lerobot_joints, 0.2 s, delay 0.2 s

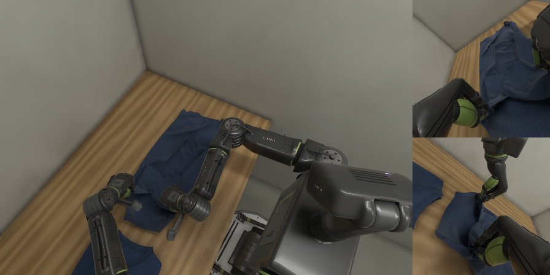R joints 81 -2 -89 100 45 -101 99, 419 112 108, 0 -1 -100, 100 -4 0, 0, tips 13 37 124, 22 48 125, 2 49 125, -13 47 122, -28 49 110. L joints 81 38 -82 73 103 -60 -37, 585 151 108, 0 1 -100, -41 91 1, 0, tips 15 -38 125, 21 -50 126, 4 -49 125, -13 -48 122, -28 -49 109. Torso joints 366. Base. Camera 240 235 984, 23 -44 -87, -84 -54 5
{"right_j1.pos": 80.6, "right_j2.pos": -1.7, "right_j3.pos": -88.9, "right_j4.pos": 100.5, "right_j5.pos": 44.5, "right_j6.pos": -101.1, "right_j7.pos": 99.2, "right_grip.pos": 0, "right_thumb_x.pos": 12.7, "right_thumb_y.pos": 37.4, "right_thumb_z.pos": 123.9, "right_index_x.pos": 21.9, "right_index_y.pos": 48.0, "right_index_z.pos": 124.9, "right_middle_x.pos": 2.1, "right_middle_y.pos": 48.7, "right_middle_z.pos": 125.2, "right_ring_x.pos": -12.8, "right_ring_y.pos": 47.2, "right_ring_z.pos": 122.0, "right_little_x.pos": -27.6, "right_little_y.pos": 49.1, "right_little_z.pos": 109.5, "left_j1.pos": 81.3, "left_j2.pos": 37.9, "left_j3.pos": -82.1, "left_j4.pos": 72.9, "left_j5.pos": 103.2, "left_j6.pos": -59.6, "left_j7.pos": -36.7, "left_grip.pos": 0, "left_thumb_x.pos": 15.1, "left_thumb_y.pos": -37.5, "left_thumb_z.pos": 124.6, "left_index_x.pos": 21.3, "left_index_y.pos": -49.9, "left_index_z.pos": 125.5, "left_middle_x.pos": 4.3, "left_middle_y.pos": -48.6, "left_middle_z.pos": 125.0, "left_ring_x.pos": -13.0, "left_ring_y.pos": -47.6, "left_ring_z.pos": 121.9, "left_little_x.pos": -27.9, "left_little_y.pos": -48.8, "left_little_z.pos": 109.1, "t1.pos": 365.8, "forward.pos": 0.0, "left.pos": 0.0, "turn_left.pos": 0.0}

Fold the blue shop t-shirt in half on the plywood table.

{"right_j1.pos": 81.1, "right_j2.pos": -0.2, "right_j3.pos": -88.1, "right_j4.pos": 102.1, "right_j5.pos": 45.2, "right_j6.pos": -101.7, "right_j7.pos": 98.8, "right_grip.pos": 0, "right_thumb_x.pos": 19.4, "right_thumb_y.pos": 71.6, "right_thumb_z.pos": 106.4, "right_index_x.pos": 18.1, "right_index_y.pos": 28.3, "right_index_z.pos": 115.0, "right_middle_x.pos": 4.7, "right_middle_y.pos": 38.3, "right_middle_z.pos": 119.5, "right_ring_x.pos": -12.8, "right_ring_y.pos": 47.1, "right_ring_z.pos": 122.0, "right_little_x.pos": -27.1, "right_little_y.pos": 49.4, "right_little_z.pos": 109.4, "left_j1.pos": 82.1, "left_j2.pos": 37.0, "left_j3.pos": -82.0, "left_j4.pos": 72.8, "left_j5.pos": 102.8, "left_j6.pos": -60.0, "left_j7.pos": -35.4, "left_grip.pos": 0, "left_thumb_x.pos": 19.7, "left_thumb_y.pos": -73.2, "left_thumb_z.pos": 106.3, "left_index_x.pos": 18.7, "left_index_y.pos": -28.9, "left_index_z.pos": 115.3, "left_middle_x.pos": 5.0, "left_middle_y.pos": -39.0, "left_middle_z.pos": 119.7, "left_ring_x.pos": -13.0, "left_ring_y.pos": -47.5, "left_ring_z.pos": 121.8, "left_little_x.pos": -27.9, "left_little_y.pos": -48.7, "left_little_z.pos": 109.1, "t1.pos": 365.9, "forward.pos": -0.1, "left.pos": 0.0, "turn_left.pos": 0.0}
